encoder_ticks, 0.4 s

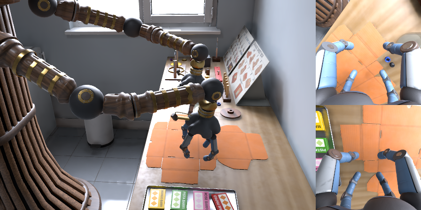R joints 21 59 -59 54 59 -97 -22, 818 -169 98, -15 14 -98, 69 72 0, 82, tips 0 -51 179, 51 0 179, 0 51 178, -51 0 179. L joints 30 71 -90 65 78 -88 -51, 781 202 96, -15 -1 -99, -6 100 -1, 121, tips 0 70 179, 70 0 179, 0 -70 179, -70 0 179. Torso joints 381. Base. Camera 798 -1160 799, -11 88 -45, 99 11 -3
2284,2719,1371,2664,2714,943,1802,82,0,-51,179,51,0,179,0,51,178,-51,0,179,2390,2852,1023,2791,2935,1044,1473,121,0,70,179,70,0,179,0,-70,179,-70,0,179,381,0,0,2048

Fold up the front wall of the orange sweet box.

2281,2711,1370,2658,2708,953,1799,82,0,-51,179,51,0,179,0,51,179,-51,0,179,2389,2845,1017,2789,2926,1048,1475,121,0,70,179,70,0,179,0,-70,179,-70,0,179,382,0,0,2048
